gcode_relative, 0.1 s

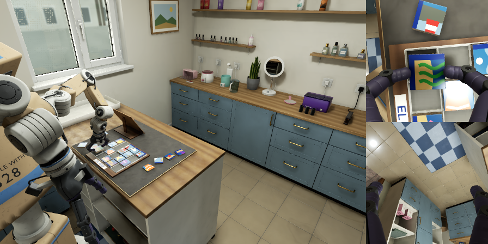R 439 -134 1249, 27 11 -96, -39 92 0, 126, tips 0 -74 146, 0 74 147. L -36 550 892, -34 23 -91, 55 83 1, 43, tips 0 30 131, 0 -29 131. Base. Camera 703 -439 1675, -18 86 -47, 98 20 0

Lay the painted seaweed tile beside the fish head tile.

T2 G91 G1 X-2.4 Y-0.8 Z-1.2 A0.0 B0.2 C0.3 S27.6
